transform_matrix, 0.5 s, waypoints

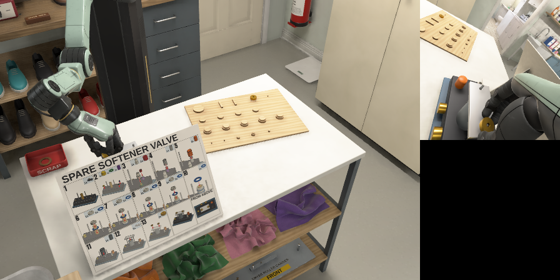R 667 270 155, 0 0 -100, -19 98 0, 22, tips 19 35 149, 30 77 150, 8 77 150, -13 48 80. Base. Camera 1536 791 1042, -73 -16 -66, -20 98 -1
matrix: -0.983 -0.185 0.005 0.667 -0.185 0.983 -0.001 0.270 -0.004 -0.002 -1.000 0.155; gripper: 0.022; thumb: 0.019 0.035 0.149; index: 0.030 0.077 0.150; middle: 0.008 0.077 0.150; ring: -0.013 0.048 0.080
base: 0.000 0.000 0.000

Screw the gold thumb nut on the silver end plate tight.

matrix: -0.905 0.426 -0.002 0.666 0.426 0.905 0.003 0.271 0.003 0.001 -1.000 0.156; gripper: 0.004; thumb: 0.022 0.052 0.144; index: 0.029 0.068 0.148; middle: 0.008 0.069 0.147; ring: -0.013 0.048 0.074
